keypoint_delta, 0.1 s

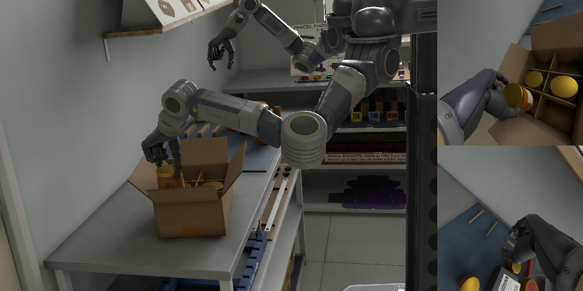R -28 356 1847, 0 100 0, -99 0 14, 22, tips 15 21 124, 15 73 125, 6 44 74, -10 40 66, -22 39 59. L -182 492 1254, 0 100 0, 67 0 -74, 38, tips 15 -12 125, 15 -84 126, 6 -45 63, -10 -42 56, -22 -41 51. Base. Camera 668, -4 33 94, 99 11 0

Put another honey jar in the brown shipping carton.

R500500500505500499496500500t500500500i499501500m500500500r500500500l500500500 L498502499496499515517499492t503464491i504537491m500500500r500500500l500500501 B500500500
